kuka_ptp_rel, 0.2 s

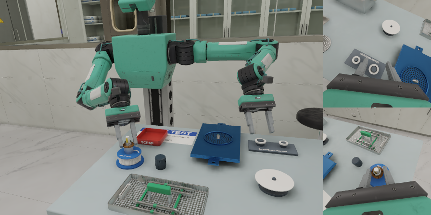R joints 62 -11 -52 65 -152 67 20, 747 219 71, 58 43 -70, 60 -80 1, 35. L joints 73 93 -80 108 60 -52 -134, 560 623 71, 61 22 -76, 34 -94 0, 54. Torso joints 494. Base. Camera 1339 556 419, -89 -32 -33, -33 94 -5

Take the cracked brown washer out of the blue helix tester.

R: PTP_REL {A1 -0.01, A2 -0.03, A3 0.03, A4 -0.06, A5 -0.01, A6 -0.03, A7 -0.04}
R: GRIP(31.8)
L: PTP_REL {A1 -0.70, A2 0.87, A3 -0.71, A4 0.82, A5 -3.26, A6 2.80, A7 2.59}
